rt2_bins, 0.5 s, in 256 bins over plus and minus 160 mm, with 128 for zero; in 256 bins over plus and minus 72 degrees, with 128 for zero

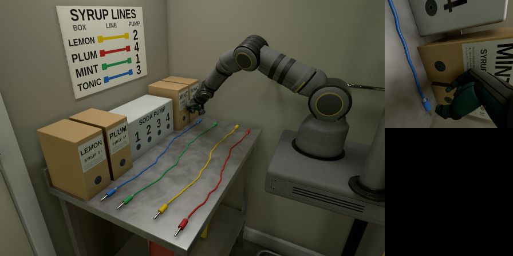R 610 -268 73, -1 -58 -82, 100 -2 0, 19, tips 12 17 104, 13 61 105, 5 36 62. Base. Camera 105 769 539, 41 -81 -43, -89 -45 0

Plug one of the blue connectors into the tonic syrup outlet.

0 129 104 90 107 129 128 195 128 128 128 128 128 128 128 128 128 128 128 128
